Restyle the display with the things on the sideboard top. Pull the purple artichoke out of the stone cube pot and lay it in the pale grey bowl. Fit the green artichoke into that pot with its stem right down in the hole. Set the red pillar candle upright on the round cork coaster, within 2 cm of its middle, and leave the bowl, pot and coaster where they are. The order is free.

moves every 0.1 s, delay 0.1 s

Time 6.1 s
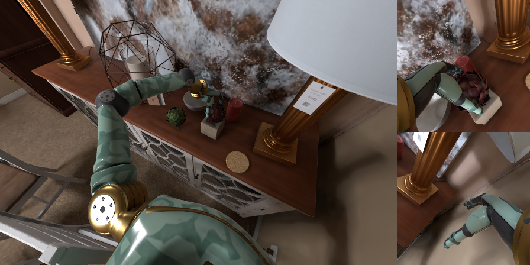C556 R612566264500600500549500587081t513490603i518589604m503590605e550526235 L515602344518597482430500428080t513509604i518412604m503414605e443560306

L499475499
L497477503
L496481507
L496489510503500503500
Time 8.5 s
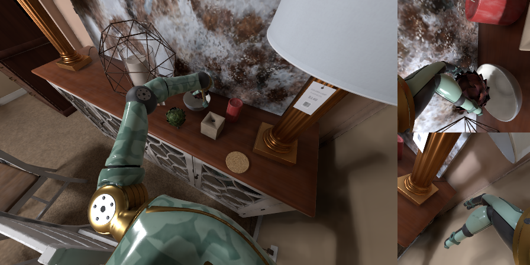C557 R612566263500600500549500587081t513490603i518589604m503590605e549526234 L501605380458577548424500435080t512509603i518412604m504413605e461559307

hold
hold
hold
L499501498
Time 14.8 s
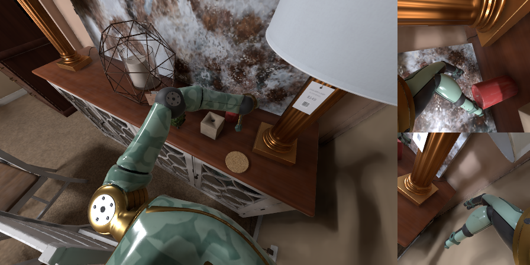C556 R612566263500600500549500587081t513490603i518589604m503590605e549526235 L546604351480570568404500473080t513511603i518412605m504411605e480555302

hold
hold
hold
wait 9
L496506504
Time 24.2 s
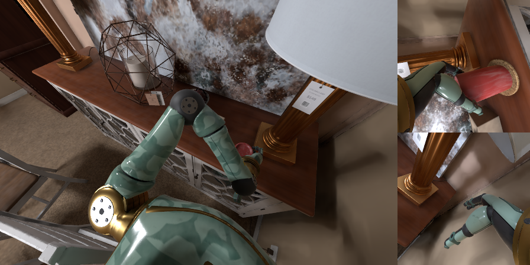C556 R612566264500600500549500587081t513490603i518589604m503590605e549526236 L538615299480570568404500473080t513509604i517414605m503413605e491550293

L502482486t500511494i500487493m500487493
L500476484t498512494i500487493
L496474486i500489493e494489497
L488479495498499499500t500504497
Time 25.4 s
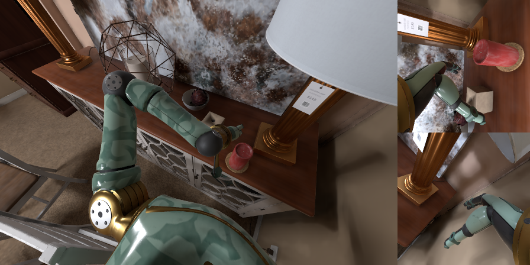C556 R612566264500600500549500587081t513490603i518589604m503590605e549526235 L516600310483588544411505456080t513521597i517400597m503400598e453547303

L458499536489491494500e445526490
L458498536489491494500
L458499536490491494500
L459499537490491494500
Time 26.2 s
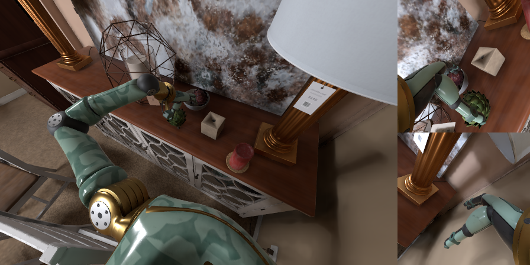C556 R612566264500600500549500587081t513490603i518589604m503590605e550526235 L480600341496600508426502433080t513521597i517400597m503400598e419566293

L482499514496496498500
L491499506
hold
hold
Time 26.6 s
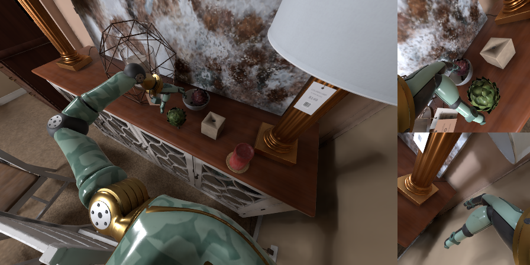C557 R613566263500600500549500587081t513490603i518589604m503590605e551526235 L472600348501600500430500428080t513521597i517400597m503400598e419566292

hold
hold
hold
L501499499
L502499498
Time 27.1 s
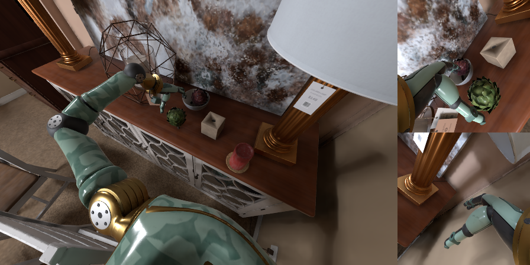C556 R612566264500600500549500587081t513490603i518589604m503590605e550526235 L472600349500600500430500428080t513521597i517400597m503400598e419566293

hold
hold
hold
L500507498
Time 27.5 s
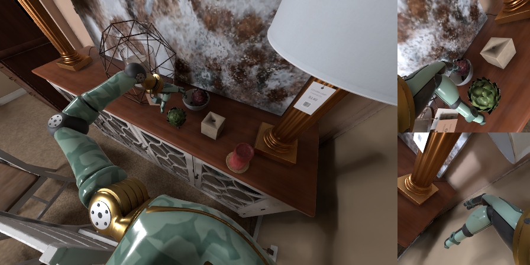C556 R612566264500600500549500587081t513490603i518589604m503590605e550526235 L472599349500600500430500428080t513521597i517400597m503400598e419566293

L500514498
L501516499
L501517499
L500518498
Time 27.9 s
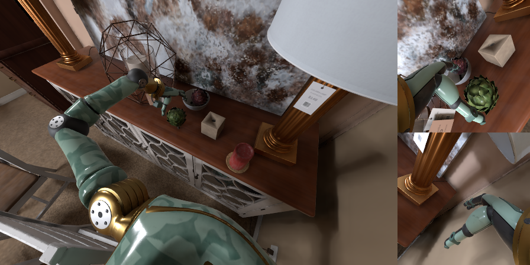C556 R612566264500600500549500587081t513490603i518589604m503590605e550526235 L472604349500600500430500428080t513521597i517400597m503400598e418567293

L500517498
L500515498
L500512498
L500507497
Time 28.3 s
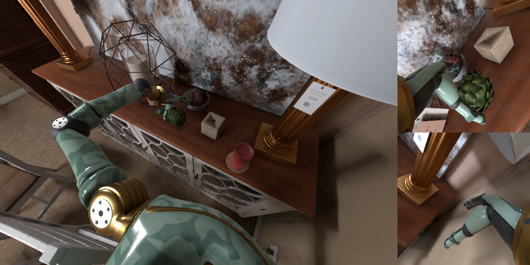C556 R612566264500600500549500587081t513490603i518589604m503590605e550526235 L472612349500600500430500428080t513521597i517400597m503400598e418569292

hold
L501499498
hold
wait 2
Lt500494504i500507505m500508505
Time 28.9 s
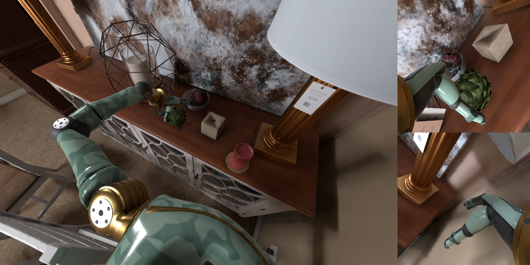C556 R612566264500600500549500587081t513490603i518589604m503590605e550526235 L472614349500600500430500428080t513521597i517400597m503400598e418570292

Lt500489507i500510507m500511507
Li500511507m500511506
Li500514505m500512503
Lt500491503i500514503m500512501
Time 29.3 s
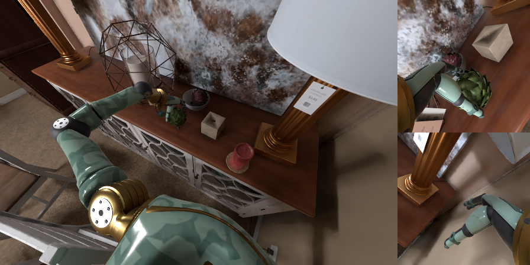C556 R612566264500600500549500587081t513490603i518589604m503590605e550526235 L472614349500600500430500428080t513512603i517409603m503410605e418570292

Lt500498501i500503501m500506501
Lt500488503i500501500m500499500
Lt500477505i500505501m500500501
Lt501470505i500510502m500504500
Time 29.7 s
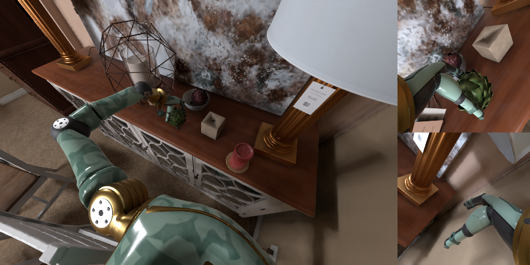C556 R612566264500600500549500587081t513490603i518589604m503590605e550526235 L472614349500600500430500428080t512514602i517414605m503414605e418570293

Lt501472505i500511503
Lt501475504i500512503m500507500
Li499513503
hold
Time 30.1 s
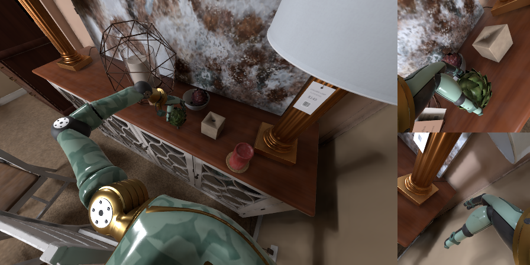C556 R612566264500600500549500587081t513490603i518589604m503590605e550526236 L472614349500600500430500428080t513510603i518413605m503413605e418570293

hold
L501494499
L502487499
L506478498
L511472496
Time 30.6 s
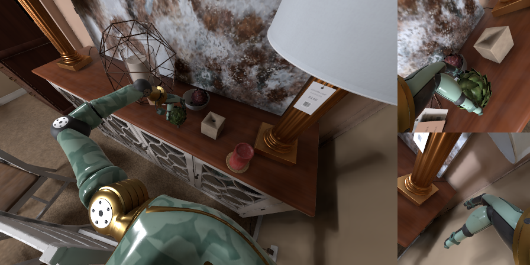C556 R612566264500600500549500587081t513490603i518589604m503590605e550526235 L473611349500600500430500428080t513509604i517413605m503413605e418569293

L517472495
L523475495e515489511
L531476495
L538477495t500478503i500514503m501509501
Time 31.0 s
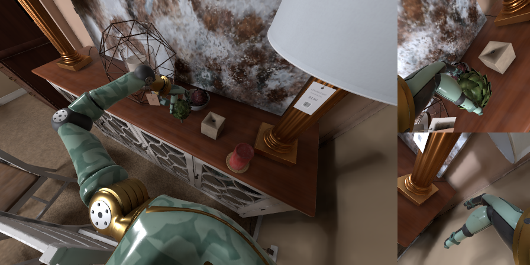C556 R613566263500600500549500587081t513490603i518589604m503590605e550526235 L480599348500600500430500428080t513509604i517413605m503413605e422564296

L541478494
L542480493
L541482493
L539485494
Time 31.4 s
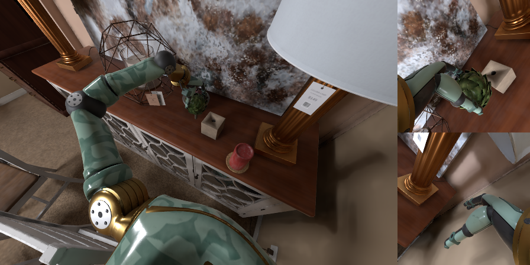C557 R612566264500600500549500587081t513490603i518589604m503590605e550526235 L497590346500600500430500428080t513509604i518413605m504413605e434555301

L533490494
L527496495
L518503497
L510509498
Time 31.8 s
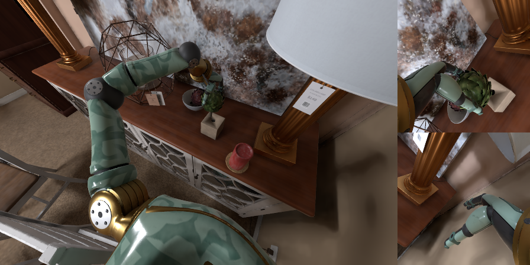C556 R612566263500600500549500587081t513490603i518589604m503590605e549526235 L512585344500600500430500428080t513509604i518413605m504412605e446550303

L504507498
hold
hold
hold
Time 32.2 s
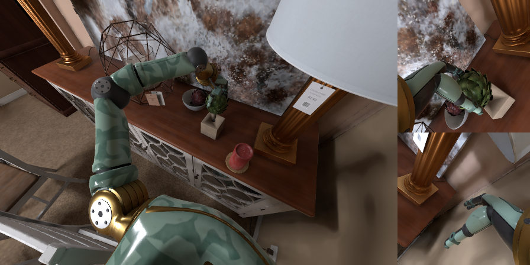C557 R612566263500600500549500587081t513490603i518589604m503590605e549526235 L515588344500600500430500428080t513509604i518413605m504412605e448550303

hold
hold
L499507499e502508504
L498515500
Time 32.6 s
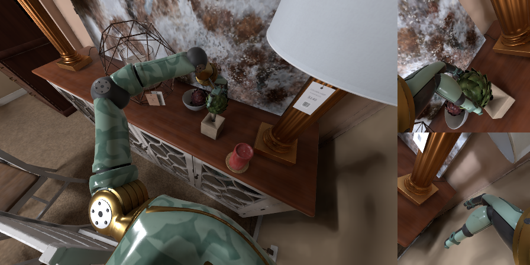C556 R612566263500600500549500587081t513490603i518589604m503590605e549526235 L515588344500600500430500428080t513509604i518413605m504412605e448550303

L498518500
L499518499
L499518498t501479503m499509501
L499518498
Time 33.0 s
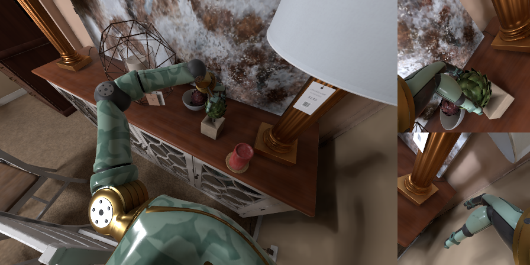C557 R612566263500600500549500587081t513490603i518589604m503590605e550526235 L515596345500600500430500428080t513509604i518413605m504412605e447554305

L500517498
L500514498
L500508498
hold
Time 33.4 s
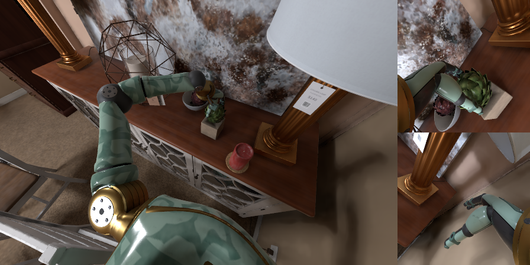C556 R612566263500600500549500587081t513490603i518589604m503590605e550526235 L515603344500600500430500428080t513509604i517413605m503413605e447556305

L499500498
hold
Lt500484503i500510503m500507501
Lt500495501i500503501m500502500
L500499499t500501500i500499500m500499500
L500498499t500502500i500499500m500498500
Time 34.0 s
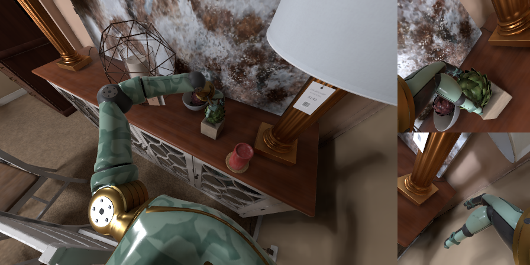C556 R612566263500600500549500587081t513490603i518589604m503590605e550526235 L515603345500600500430500428080t513510603i517412604m503412605e447556306

Lt500502499i500498499m500497499
L499498498t500503499i500496498m500495498
Lt500509495i500491495m500491495
Lt500508496i500493496m500493496
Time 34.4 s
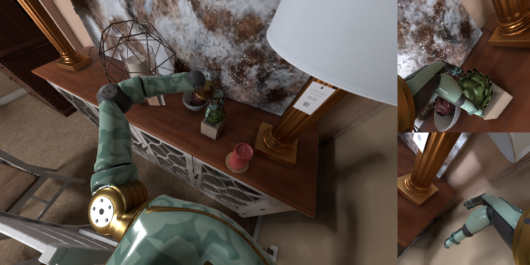C556 R612566263500600500549500587081t513490603i518589604m503590605e550526235 L515603345500600500430500428080t513513602i518409603m503408604e447556305

hold
L500500498t499501499m501499499
hold
Lt500500499
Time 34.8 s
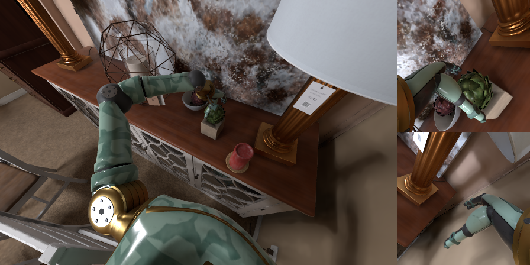C556 R612566263500600500549500587081t513490603i518589604m503590605e550526235 L515603345500600500430500428080t513519599i518403600m503403601e447556305

L499497498
L499487498
L499478498
L498472495
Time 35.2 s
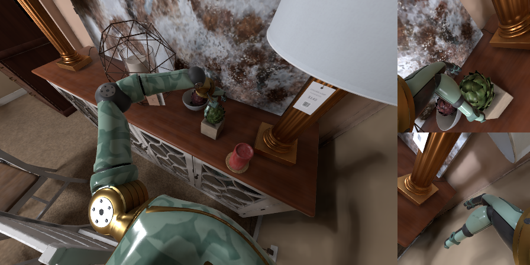C557 R612566263500600500549500587081t513490603i518589604m503590605e550526235 L515599344500600500430500428080t513519599i518403600m504403600e447555305

L496469492
L493467487e498492496
L490466483
L488466479
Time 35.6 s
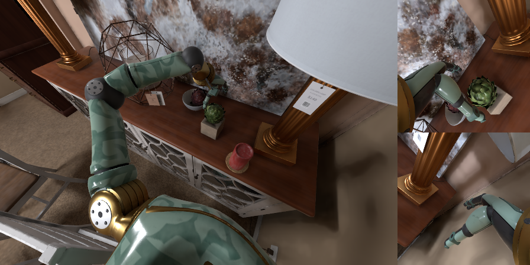C556 R612566263500600500549500587081t513490603i518589604m503590605e549526235 L513585341500600500430500428080t513519599i518403600m504403600e445550303

L488468479
L490476483
L494485489
L497493495
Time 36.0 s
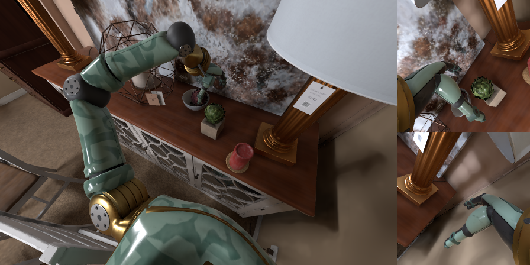C556 R612566264500600500549500587081t513490603i518589604m503590605e550526235 L508572334500600501430501428080t513519599i518403600m504403600e442545299

hold
L500500499
hold
hold
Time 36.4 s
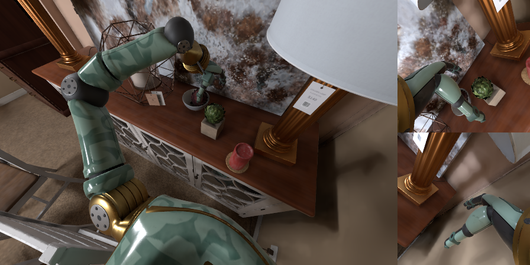C556 R612566264500600500549500587081t513490603i518589604m503590605e550526235 L508571333500600500430500428080t513519599i518403600m504403600e441545298

hold
hold
hold
hold
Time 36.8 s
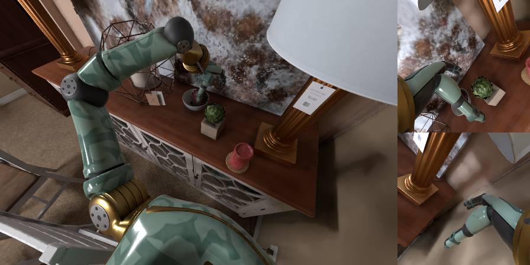C556 R612566264500600500549500587081t513490603i518589604m503590605e550526235 L508571333500600500430500428080t513519599i518403600m504403600e441545298

hold
hold
hold
hold
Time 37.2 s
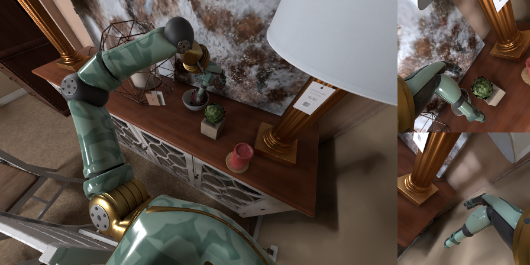C556 R612566264500600500549500587081t513490603i518589604m503590605e550526235 L508571333500600500430500428080t513519599i518403600m504403600e441545298

hold
hold
hold
hold
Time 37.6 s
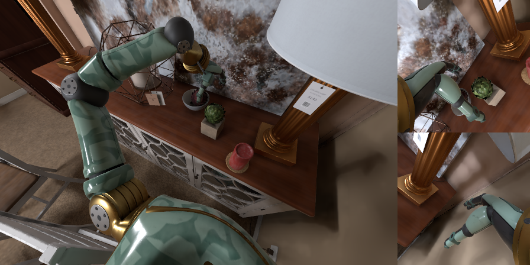C556 R612566264500600500549500587081t513490603i518589604m503590605e550526235 L508571333500600500430500428080t513519599i518403600m504403600e441545298

done
